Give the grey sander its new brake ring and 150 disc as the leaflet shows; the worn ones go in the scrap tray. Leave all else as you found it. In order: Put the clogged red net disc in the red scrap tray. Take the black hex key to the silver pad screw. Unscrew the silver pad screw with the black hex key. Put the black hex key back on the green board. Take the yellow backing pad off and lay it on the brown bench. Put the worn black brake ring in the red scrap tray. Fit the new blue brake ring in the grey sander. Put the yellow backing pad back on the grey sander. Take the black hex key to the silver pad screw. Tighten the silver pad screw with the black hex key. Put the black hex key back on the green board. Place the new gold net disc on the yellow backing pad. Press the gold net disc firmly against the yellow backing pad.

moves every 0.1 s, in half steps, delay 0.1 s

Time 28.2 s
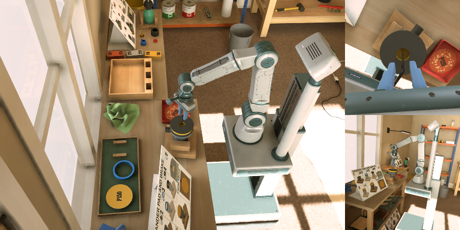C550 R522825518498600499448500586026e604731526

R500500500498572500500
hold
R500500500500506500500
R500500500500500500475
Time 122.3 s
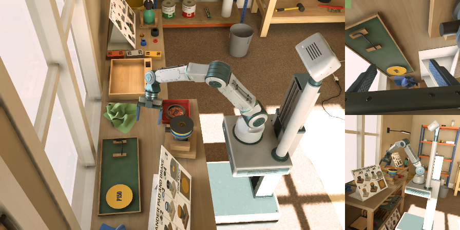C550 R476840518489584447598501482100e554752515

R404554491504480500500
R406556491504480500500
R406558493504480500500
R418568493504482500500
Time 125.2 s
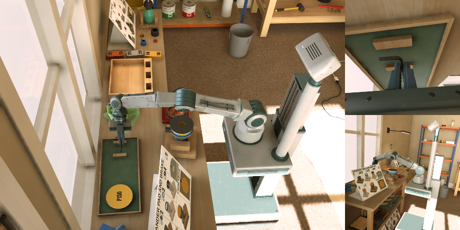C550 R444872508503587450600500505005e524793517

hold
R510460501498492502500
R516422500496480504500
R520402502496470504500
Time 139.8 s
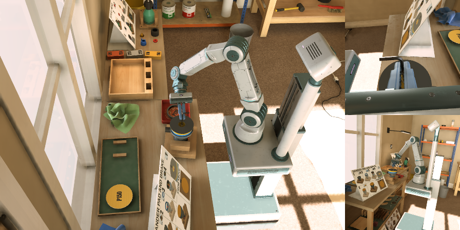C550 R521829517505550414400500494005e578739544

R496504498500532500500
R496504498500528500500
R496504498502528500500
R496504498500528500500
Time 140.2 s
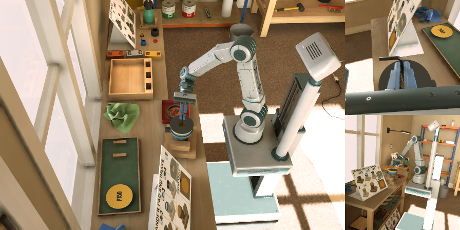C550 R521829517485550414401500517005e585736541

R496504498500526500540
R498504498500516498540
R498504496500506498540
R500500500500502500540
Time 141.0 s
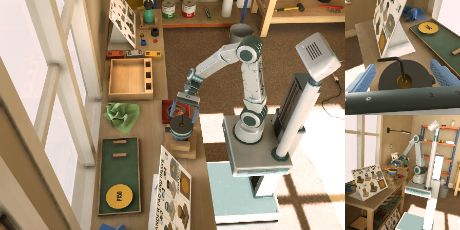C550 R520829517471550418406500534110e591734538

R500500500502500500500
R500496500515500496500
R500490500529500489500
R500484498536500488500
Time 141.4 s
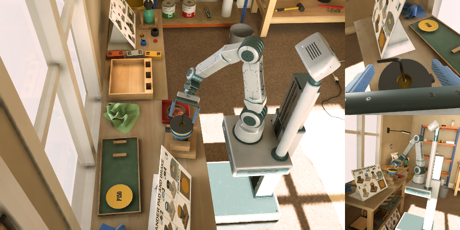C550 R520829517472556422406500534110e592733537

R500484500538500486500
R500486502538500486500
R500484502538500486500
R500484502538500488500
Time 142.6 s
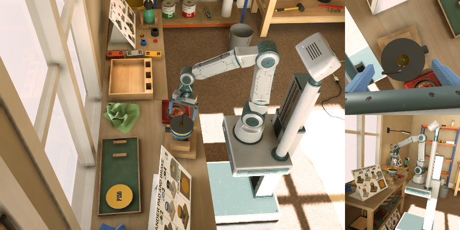C550 R521824518494598482406500534110e606731526

R502500504531500490500
R500500504521500494500
hold
hold
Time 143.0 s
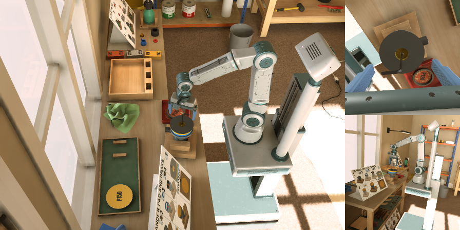C550 R521824518500600500406500534110e603731526

hold
R502502500498500502500
R506502501495492506500
R506502501497458506500
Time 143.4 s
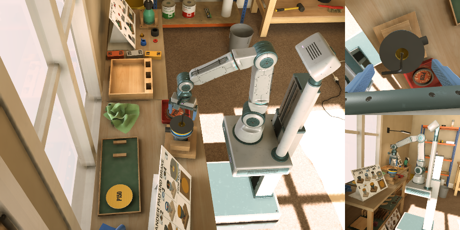C550 R521824518499600500406499533110e603731526

R502500500500418504460
R498500500502396500500
R500500500504390500460
R500500500504390502460
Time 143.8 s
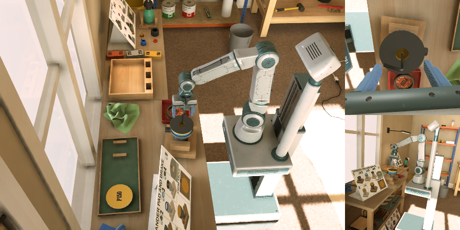C550 R522824519497600498403497478070e605731525

R500500500504390502460
R500500500502392500460
R500500500502398500489
R500500500502434500500
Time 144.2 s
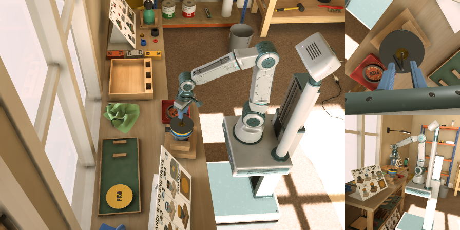C550 R522824518497600498445497416026e605731525

R500500500502472500500
hold
R500500500500500500474
hold
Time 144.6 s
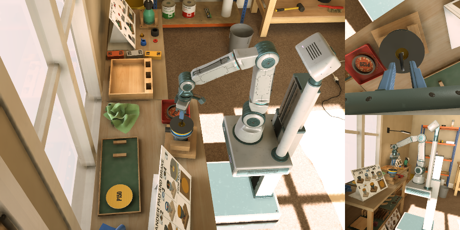C550 R522824519497600498464498407011e605731525

hold
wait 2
R498502500502500498500
R496502498503508494500
R496504498503544494500
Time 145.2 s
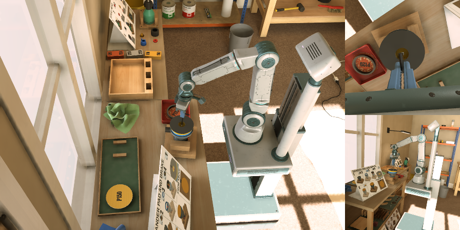C550 R522824519498600499464498407004e605731525

R498504498500586498500
R500504500500610502500
R500504500500614502500
R500504500500614500500
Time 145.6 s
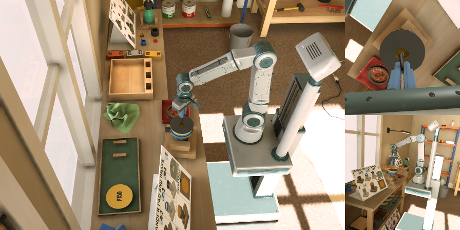C550 R521824518500600500424500435004e603731526

R500504498500616500500
R500504498500616502500
R500504498498616502500
R500504498498614502500
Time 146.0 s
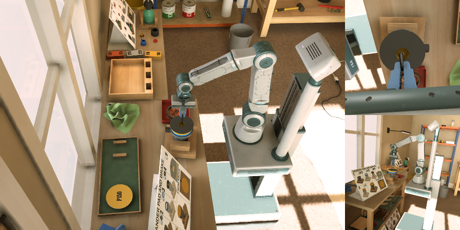C550 R521824518500600501400500509004e603731526

R498504498498614502500
R498504498500616502500
R498504500500616502500
R498504500498616502500
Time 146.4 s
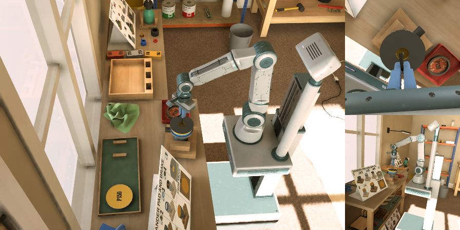C550 R521824518500600501437499578004e603731526

R500504500498616502500
R500504500500616502500
R500504498500614502500
R500504498500614502500
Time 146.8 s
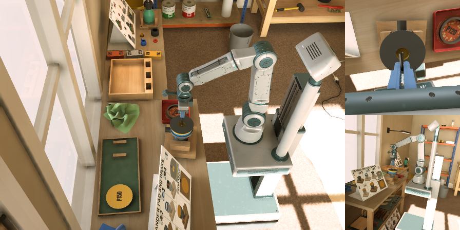C550 R521824518500600501512499599004e603731526

R500504500498616502500
R500504500498616502500
R500504498498616502500
R500504498500614500500
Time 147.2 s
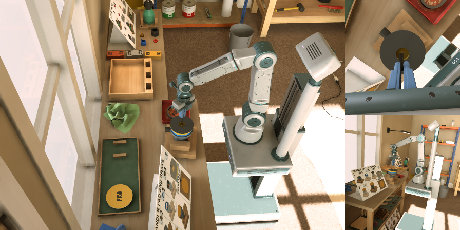C550 R521824518500600500580500561004e603731526

R500504498498614500500
R500504498498616502500
R500504498498616502500
R498504498500616502500
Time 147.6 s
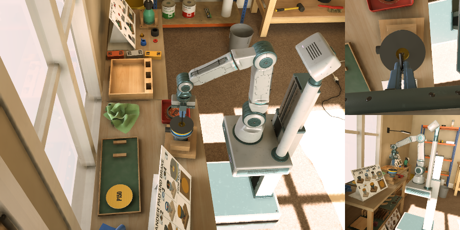C550 R521824519500600501599500485004e603731526

R498504498498616502500
R498504498498614502500
R498504498498608502500
R498504498500572502500
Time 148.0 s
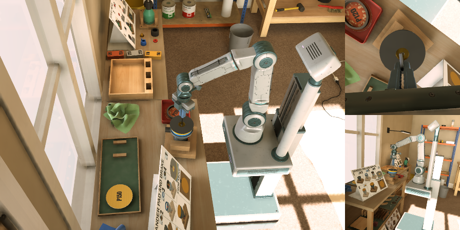C550 R521824518501600500558500419004e602731526

hold
hold
hold
R498502500498500502536
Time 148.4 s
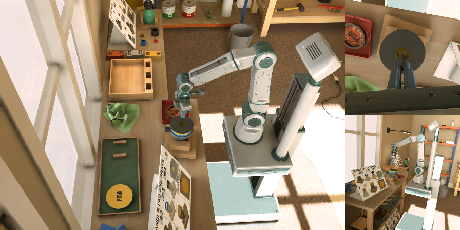C550 R521824518500600501530501405004e602731526

hold
R500502500
R502500500500500500500
R500500500500478500540
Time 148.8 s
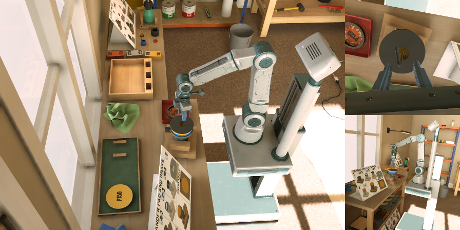C550 R521825518500600500530500405040e603731526

R500500500500436500540
R500500500500402500540
R500500500500390498500
R500500500500388498500
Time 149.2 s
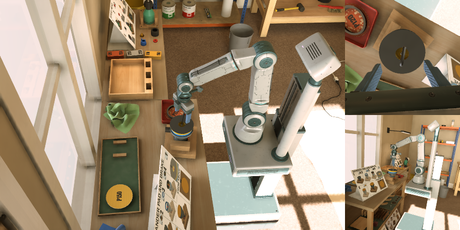C550 R521825518500600500564500423080e603731526

R500500500500388498500
R500500500500388500500
R500500500500388500500
R500500500500412500500
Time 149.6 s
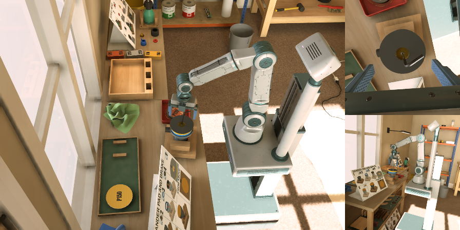C550 R521825518500600500600500490110e603731526

R500500500500454498500
hold
hold
R500500500500500500500
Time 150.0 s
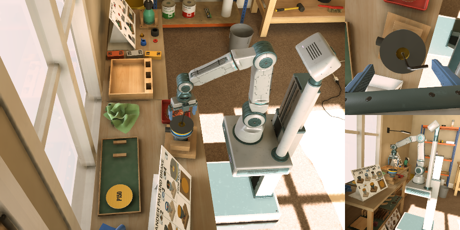C550 R521825518500600500595500530110e602731526

hold
hold
R507500507495500511500
R513498512492494519500
R515496510494458517500
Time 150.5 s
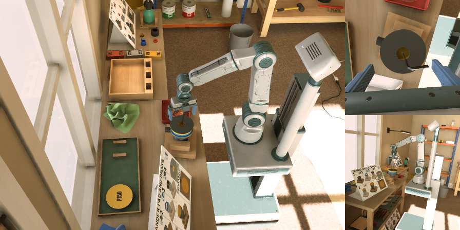C550 R521825518498600499595502531110e604731525

R506498505503416508460
R498500500509394505500
R498500500509390505460
R500500500510388503470
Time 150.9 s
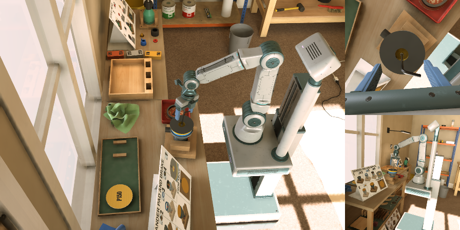C550 R523825520491599496570509571070e610731525

R500500500512388503471
R500500500512388503500
R500498500509396505500
R500500502506432503500
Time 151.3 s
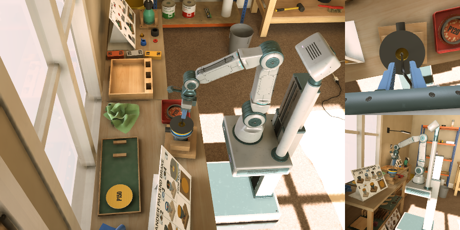C550 R523825520491599496499504600026e610731526

hold
hold
R500500498500500500474
hold
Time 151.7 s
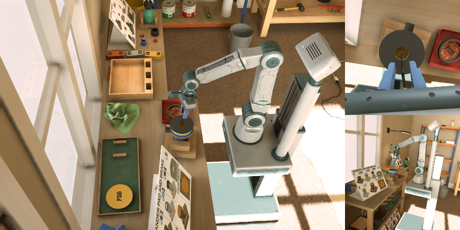C550 R523825520491599496470501595026e610731526

hold
hold
R498500502502500498500
R492500499505500491500
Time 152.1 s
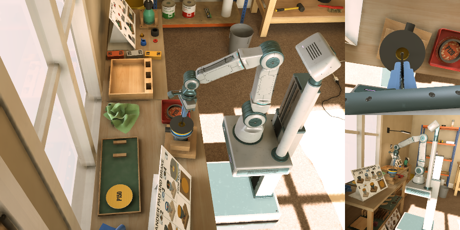C550 R523825520491599495470501595004e610731526

R488502497508508481500
R490502497506544485500
R496502500503584494500
R500502500502608502500
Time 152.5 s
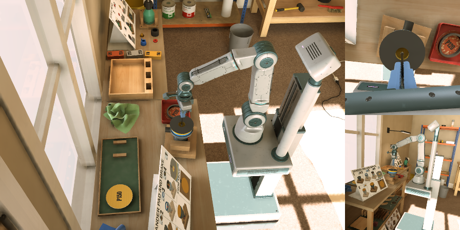C550 R521825519501600500480500598004e603731526

R498502502502612502500
R498502502500612500500
R498502502500612502500
R500502502502612502500
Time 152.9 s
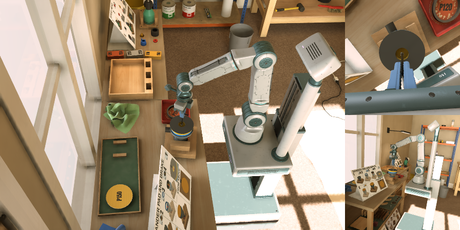C550 R521825519501600500554500584004e602731526

R500502502502612502500
R498502502502612502500
R498502502502612502500
R498502502502612502500
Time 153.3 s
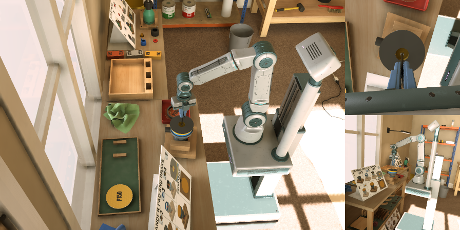C550 R521825519501600500598500522004e603731526

R500502502500612502500
R500502502500612502500
R500502502502612502500
R498502500502612502500
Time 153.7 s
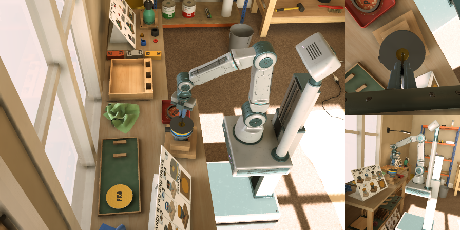C550 R521825519501600499584499446004e603731526

R498502502502604502500
R498502502500568502500
R498502502500528502500
hold
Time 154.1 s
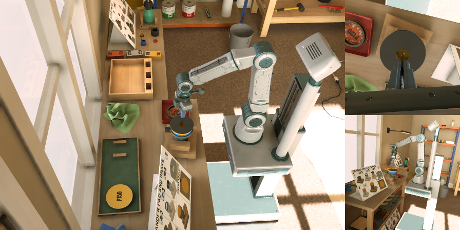C550 R521825519501600500532499405004e602731526

hold
R498502500502500502536
hold
hold
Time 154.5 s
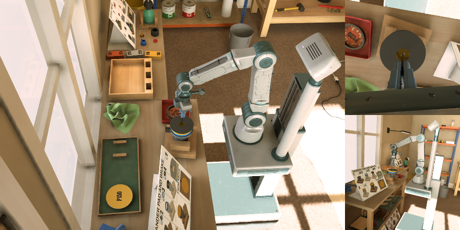C550 R521825519501600500530499404006e603731526

R500500500500498500500
R500500500500492500540
R500500500500456500540
R500500500500416500540
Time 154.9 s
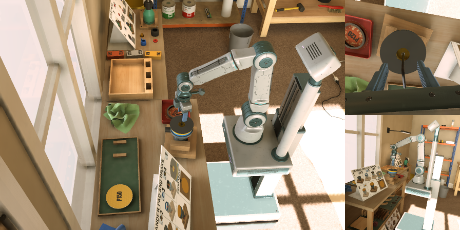C550 R521825519500600500531500405070e602731526

R500500500500392500500
R500500500500388500500
R500500500500388498500
R500500500500388498500
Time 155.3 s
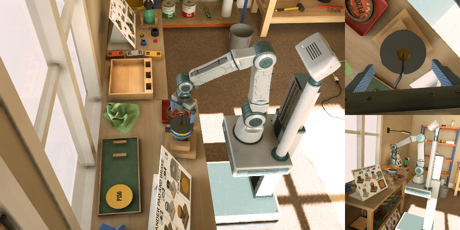C550 R521825519500600500583500445110e603731526

R500500500500388500500
R500500500500396500500
R500498500500432500500
hold
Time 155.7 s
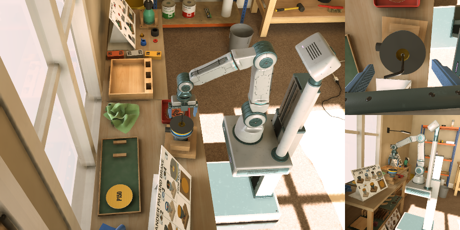C550 R521825519500600500599500510110e603731526

hold
hold
R500498500500500498500
R500498500500492498500
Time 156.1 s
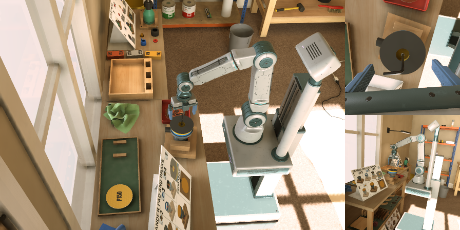C550 R521825519500600500595500530110e603731526

R500498500500456498500
R500498500500418498460
R500500500500394498500
R500500500500388500460
